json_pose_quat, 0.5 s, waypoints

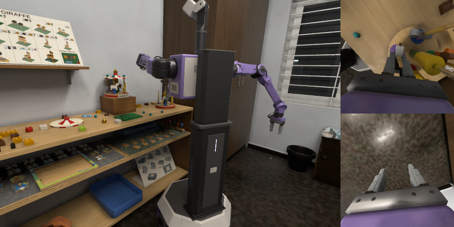R -15 -729 652, 0 0 -100, 100 7 0, 60. L 493 18 870, 10 27 -96, 93 -36 0, 18. Base. Camera -897 618 1120, 88 -40 -24, -41 -91 3
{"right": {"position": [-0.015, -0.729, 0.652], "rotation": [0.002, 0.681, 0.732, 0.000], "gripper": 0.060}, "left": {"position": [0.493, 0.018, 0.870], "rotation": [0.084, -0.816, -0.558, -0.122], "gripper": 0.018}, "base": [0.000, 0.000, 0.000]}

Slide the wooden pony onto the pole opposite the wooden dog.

{"left": {"position": [0.493, 0.018, 0.867], "rotation": [0.085, -0.814, -0.561, -0.121], "gripper": 0.028}}
